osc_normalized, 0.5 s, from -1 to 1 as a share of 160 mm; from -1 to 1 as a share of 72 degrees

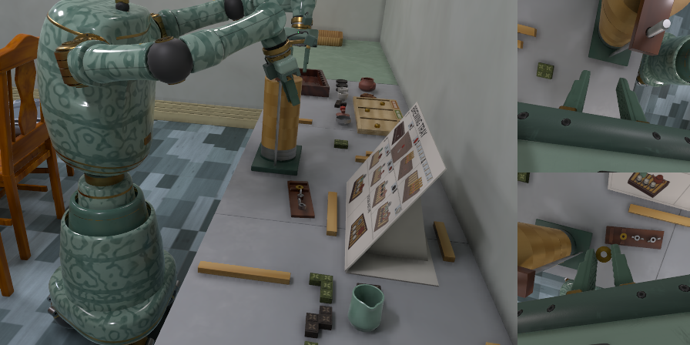R 611 -125 258, 34 16 -93, 43 -90 0, 21. L 600 186 266, 0 -38 -93, -100 0 1, 38. Base. Camera 674 -1311 618, -11 89 -44, 99 14 4

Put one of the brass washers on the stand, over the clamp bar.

[-0.282, 0.339, 0.460, 0.001, 0.000, 0.218, 1.00, 0.000, 0.000, 0.000, 0.000, 0.000, 0.000, 0.30, 0.000, 0.000, 0.000]
